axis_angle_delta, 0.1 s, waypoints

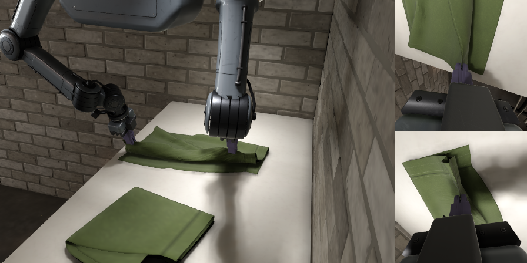R 285 -187 72, 29 0 -96, -96 0 -29, 2. L 183 163 71, 42 0 -91, -91 -1 -42, 2. Base. Camera -781 -510 658, 83 36 -43, 41 -91 3

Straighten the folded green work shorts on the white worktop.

right position: -1.0 0.0 0.1; rotation: 0.00 -1.00 0.00 7.0; gripper: 0.0
left position: -1.1 -0.1 0.2; rotation: 0.00 -1.00 0.00 5.5; gripper: 0.0
base: 0.0 0.0 0.0
